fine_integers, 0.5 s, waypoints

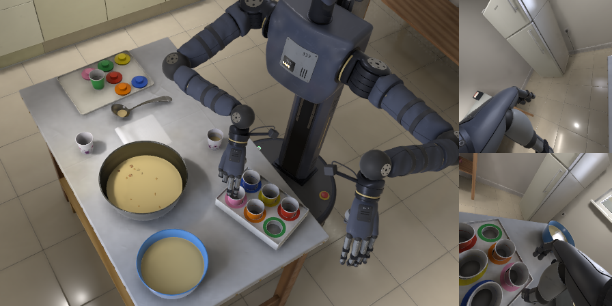R 489 75 133, 0 0 -100, 87 49 0, 68, tips 15 5 124, 24 88 126, 6 88 126, -10 41 66, -22 39 60. L 539 472 337, 0 0 -100, -85 -52 0, 96, tips 15 12 123, 21 -106 124, 4 -106 125, -13 -107 122, -28 -104 102. Base. Camera 1257 581 1522, -49 -34 -80, -66 75 8
48894,7527,13256,15776,27117,23,6805,1469,534,12442,2357,8830,12579,636,8848,12551,-961,4052,6573,-2167,3875,5959,53937,47154,33722,-27379,15376,-72,9600,1504,1198,12309,2111,-10565,12424,396,-10619,12530,-1255,-10691,12154,-2815,-10437,10222,0,0,0

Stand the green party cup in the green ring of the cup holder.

50594,-10888,14338,17697,25968,-53,6822,1474,544,12444,2354,8849,12578,631,8866,12553,-963,4056,6532,-2151,3868,5957,53944,47100,33735,-27375,15374,-64,9600,1502,1197,12309,2112,-10565,12424,396,-10619,12530,-1256,-10691,12154,-2817,-10437,10222,8,0,-3
